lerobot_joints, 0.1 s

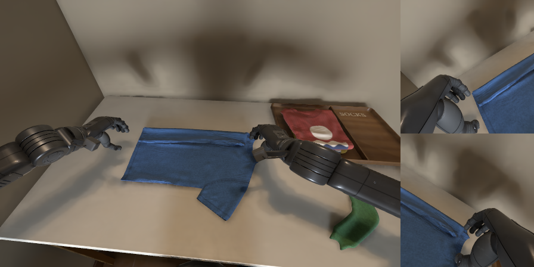R joints 60 53 -66 129 23 -67 73, 495 -130 893, 30 21 -93, 94 9 32, 50, tips 15 15 124, 21 79 126, 4 80 126, -13 80 122, -28 82 109. L joints 16 77 -18 122 46 -39 48, 488 321 892, 30 -21 -93, -95 6 -32, 50, tips 15 -15 124, 21 -79 125, 4 -80 126, -13 -80 121, -28 -82 109. Torso joints 241. Base. Head 6 41. Camera 125 10 1329, 68 7 -73, 10 -100 -1
{"right_j1.pos": 59.7, "right_j2.pos": 52.5, "right_j3.pos": -65.8, "right_j4.pos": 128.6, "right_j5.pos": 22.6, "right_j6.pos": -66.6, "right_j7.pos": 73.2, "right_grip.pos": 52, "right_thumb_x.pos": 14.7, "right_thumb_y.pos": 14.6, "right_thumb_z.pos": 124.3, "right_index_x.pos": 21.0, "right_index_y.pos": 79.0, "right_index_z.pos": 125.6, "right_middle_x.pos": 3.7, "right_middle_y.pos": 79.7, "right_middle_z.pos": 125.5, "right_ring_x.pos": -12.8, "right_ring_y.pos": 79.9, "right_ring_z.pos": 122.0, "right_little_x.pos": -27.7, "right_little_y.pos": 81.9, "right_little_z.pos": 109.4, "left_j1.pos": 15.6, "left_j2.pos": 76.9, "left_j3.pos": -18.4, "left_j4.pos": 122.3, "left_j5.pos": 45.9, "left_j6.pos": -39.5, "left_j7.pos": 47.9, "left_grip.pos": 52, "left_thumb_x.pos": 14.6, "left_thumb_y.pos": -14.6, "left_thumb_z.pos": 124.4, "left_index_x.pos": 21.2, "left_index_y.pos": -79.4, "left_index_z.pos": 125.4, "left_middle_x.pos": 4.2, "left_middle_y.pos": -79.6, "left_middle_z.pos": 125.6, "left_ring_x.pos": -12.6, "left_ring_y.pos": -79.6, "left_ring_z.pos": 121.4, "left_little_x.pos": -27.9, "left_little_y.pos": -81.6, "left_little_z.pos": 109.4, "t1.pos": 241.2, "forward.pos": 0.0, "left.pos": 0.0, "turn_left.pos": 0.0, "pan.pos": 5.6, "tilt.pos": 41.4}

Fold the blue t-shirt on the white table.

{"right_j1.pos": 59.9, "right_j2.pos": 52.1, "right_j3.pos": -66.0, "right_j4.pos": 127.2, "right_j5.pos": 23.2, "right_j6.pos": -66.1, "right_j7.pos": 72.7, "right_grip.pos": 52, "right_thumb_x.pos": 14.8, "right_thumb_y.pos": 14.3, "right_thumb_z.pos": 124.3, "right_index_x.pos": 21.0, "right_index_y.pos": 79.0, "right_index_z.pos": 125.6, "right_middle_x.pos": 3.7, "right_middle_y.pos": 79.8, "right_middle_z.pos": 125.5, "right_ring_x.pos": -12.7, "right_ring_y.pos": 80.1, "right_ring_z.pos": 122.0, "right_little_x.pos": -27.7, "right_little_y.pos": 82.1, "right_little_z.pos": 109.4, "left_j1.pos": 17.2, "left_j2.pos": 75.4, "left_j3.pos": -19.5, "left_j4.pos": 121.1, "left_j5.pos": 46.6, "left_j6.pos": -40.3, "left_j7.pos": 46.2, "left_grip.pos": 52, "left_thumb_x.pos": 14.7, "left_thumb_y.pos": -14.3, "left_thumb_z.pos": 124.4, "left_index_x.pos": 21.2, "left_index_y.pos": -79.6, "left_index_z.pos": 125.4, "left_middle_x.pos": 4.2, "left_middle_y.pos": -79.7, "left_middle_z.pos": 125.6, "left_ring_x.pos": -12.6, "left_ring_y.pos": -79.8, "left_ring_z.pos": 121.4, "left_little_x.pos": -27.9, "left_little_y.pos": -81.7, "left_little_z.pos": 109.4, "t1.pos": 241.3, "forward.pos": -33.5, "left.pos": -2.9, "turn_left.pos": 0.0, "pan.pos": 5.7, "tilt.pos": 41.4}
